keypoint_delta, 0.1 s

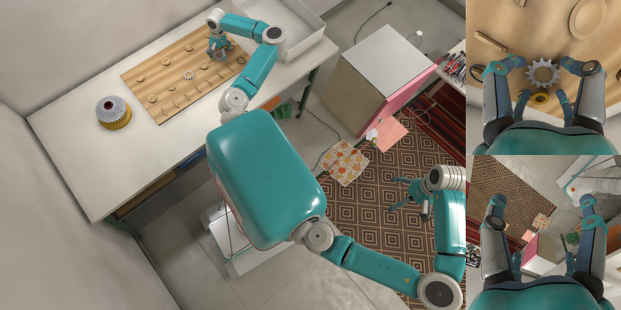R 552 1050 268, 0 100 0, -49 0 87, 126, tips 0 -73 123, 72 0 123, 0 72 123, -72 0 123. L -85 1289 1050, 1 100 0, -89 1 -45, 71, tips 0 42 123, 42 0 123, 0 -42 123, -42 0 123. Base. Camera 1332, -1 93 37, 100 1 0

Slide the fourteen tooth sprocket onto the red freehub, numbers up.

R500500500r500500500 L501511501502499504497500494t500500500i500500500m500500500r500500500 B500500500
